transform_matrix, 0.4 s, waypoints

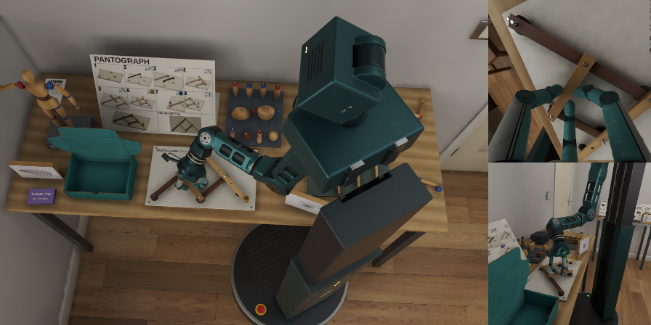R 350 246 845, -4 15 -99, 20 -97 -16, 21, tips 0 -22 153, 14 8 152, -15 9 152. Base. Camera -245 355 2328, 36 -19 -92, -48 -88 0
matrix: 0.978 0.203 -0.038 0.350 0.206 -0.966 0.153 0.246 -0.006 -0.157 -0.988 0.845; gripper: 0.021; thumb: 0.000 -0.022 0.153; index: 0.014 0.008 0.152; middle: -0.015 0.009 0.152
base: 0.000 0.000 0.000

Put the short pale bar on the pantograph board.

matrix: 0.978 0.203 -0.038 0.350 0.206 -0.966 0.153 0.246 -0.005 -0.157 -0.988 0.836; gripper: 0.006; thumb: 0.000 -0.015 0.151; index: 0.012 0.004 0.151; middle: -0.014 0.005 0.151
